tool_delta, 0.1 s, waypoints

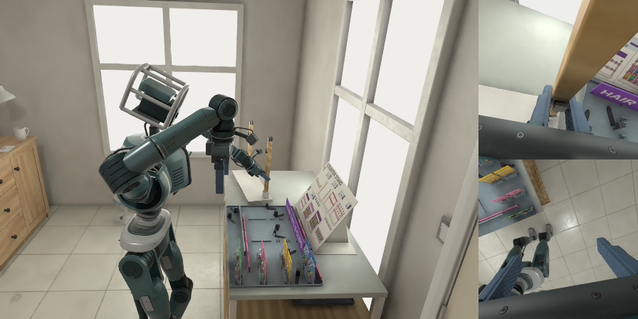R -33 424 867, 1 100 0, -8 0 -100, 110. L 177 789 1652, 73 65 18, 23 0 -97, 20. Base. Camera 933, 1 38 92, 100 -3 0

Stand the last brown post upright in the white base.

R502499500500499500500 L480499517501498500480 B500500500
